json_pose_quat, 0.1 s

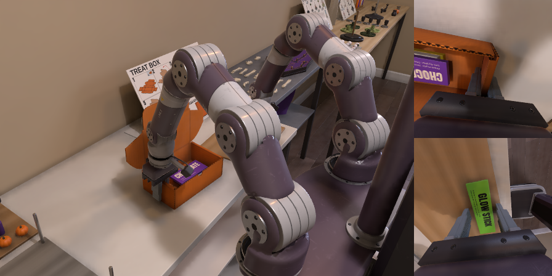R 424 -295 823, -1 1 -100, -100 -9 1, 57. L 476 107 823, 8 0 -100, -2 100 0, 13. Base. Camera -140 624 1526, 55 -64 -53, -74 -67 4
{"right": {"position": [0.424, -0.295, 0.823], "rotation": [0.000, -0.739, 0.674, 0.004], "gripper": 0.057}, "left": {"position": [0.476, 0.107, 0.823], "rotation": [0.038, -0.010, 0.999, 0.000], "gripper": 0.013}, "base": [0.000, 0.000, 0.000]}

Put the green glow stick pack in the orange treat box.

{"right": {"rotation": [0.000, -0.739, 0.674, 0.005], "gripper": 0.017}, "left": {"position": [0.476, 0.108, 0.824], "gripper": 0.010}}
